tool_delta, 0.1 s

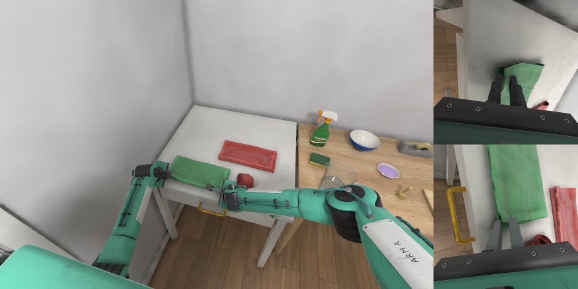R 25 799 522, -20 73 65, 22 -61 76, 14. L -235 798 612, 18 79 58, 22 -61 76, 14. Base. Head 16 44. Camera 1586, 0 70 72, 100 0 0

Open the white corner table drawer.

R498487487500500500500 L500485488500500500500 B500500500 E501500
